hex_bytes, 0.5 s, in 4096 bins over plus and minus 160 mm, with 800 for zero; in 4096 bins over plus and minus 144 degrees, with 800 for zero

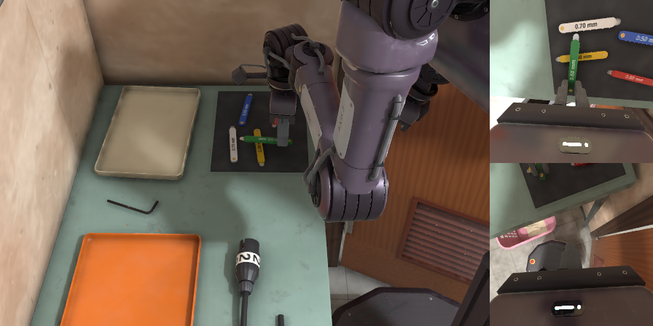R 241 830 852, -40 91 12, 29 0 96, 0. L 55 847 853, -1 99 -12, 12 12 99, 13. Base. Camera 895, -2 73 68, 100 3 0

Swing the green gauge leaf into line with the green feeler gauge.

8C95328448068457F2FEF8958577FB8017B054FE83800800800
